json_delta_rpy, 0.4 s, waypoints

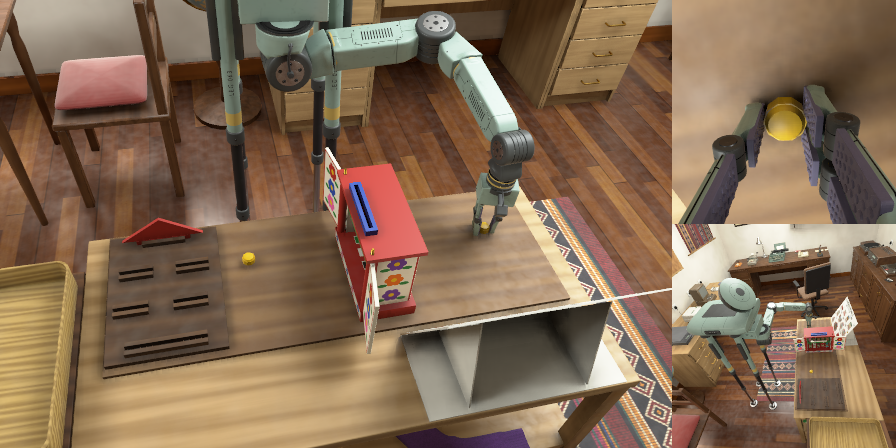R 569 446 769, -1 0 -100, -24 -97 0, 26. Base. Camera 1439 -100 1782, -66 14 -74, 15 99 5

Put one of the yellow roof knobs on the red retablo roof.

{"arm": {"position": {"x": -0.9, "y": -15.1, "z": 68.0}, "rotation": {"roll": 0.1, "pitch": -0.1, "yaw": 5.5}, "grip": 0.00}, "base": {"forward": 0.0, "left": 0.1, "turn_left": 0.0}}
